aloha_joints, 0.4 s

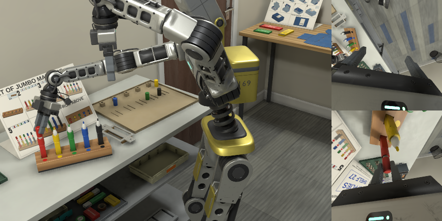R joints 79 2 -64 25 -104 62 153, 699 -55 166, 38 37 -85, -69 72 1, 21. L joints -23 142 51 81 136 -108 33, 390 259 517, 0 0 -100, 0 100 0, 110. Torso joints 467. Base. Camera 361 1324 935, -10 -88 -47, -99 14 -4
[-0.393, 2.481, 0.892, 1.415, 2.382, -1.887, 0.570, 1.00, 1.377, 0.033, -1.115, 0.432, -1.811, 1.074, 2.673, 0.19, 0.467, 0.000, 0.000, 0.000]

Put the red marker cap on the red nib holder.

[-0.400, 2.485, 0.892, 1.407, 2.381, -1.887, 0.565, 1.00, 1.367, -0.015, -1.106, 0.326, -1.797, 1.036, 2.604, 0.00, 0.467, 0.000, 0.000, 0.001]
